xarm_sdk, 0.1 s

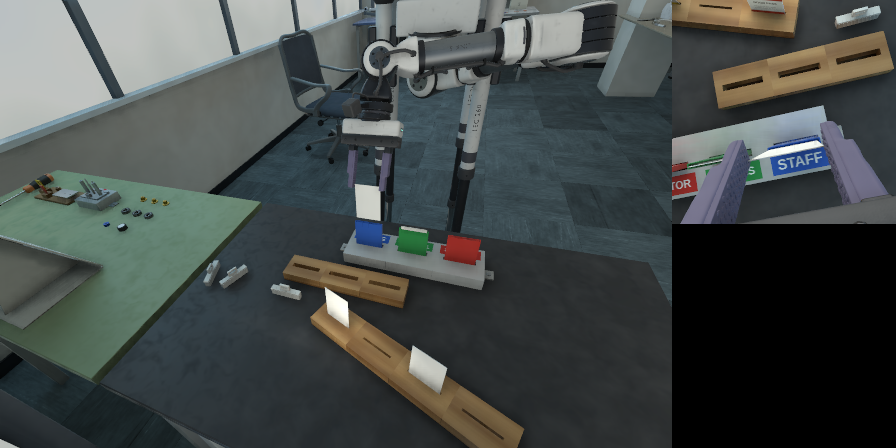R 674 -98 196, 45 -4 -89, -10 -100 0, 54. Base. Camera 1205 16 523, -74 -27 -62, -27 96 -9
arm.set_servo_cartesian([673.7, -97.8, 195.6, -179.8, -27.2, -5.7])
arm.set_gripper_position(414)
base.move(0.0, 0.0, 0.0)

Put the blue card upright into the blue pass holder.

arm.set_servo_cartesian([673.7, -98.2, 193.2, -180.2, -26.6, -5.5])
arm.set_gripper_position(392)
base.move(-0.2, -0.1, 0.0)
